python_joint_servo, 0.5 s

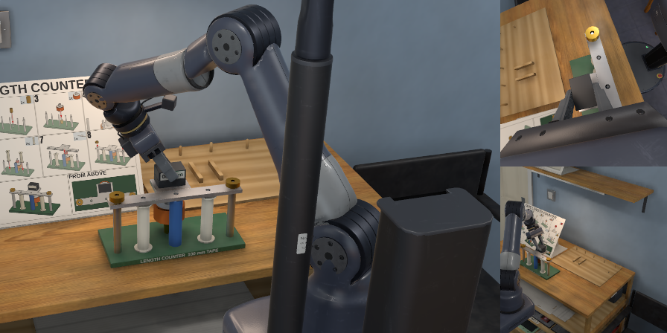R joints -36 42 72 -26 87 132, 476 186 1021, 0 -54 -84, -100 0 0, 37. Torso joints 526. Base. Camera -951 588 1805, 82 -33 -46, -35 -94 6
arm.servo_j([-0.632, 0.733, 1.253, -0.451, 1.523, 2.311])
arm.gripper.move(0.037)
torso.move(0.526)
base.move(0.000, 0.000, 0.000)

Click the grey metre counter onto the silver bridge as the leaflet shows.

arm.servo_j([-0.633, 0.726, 1.253, -0.454, 1.534, 2.310])
arm.gripper.move(0.001)
torso.move(0.525)
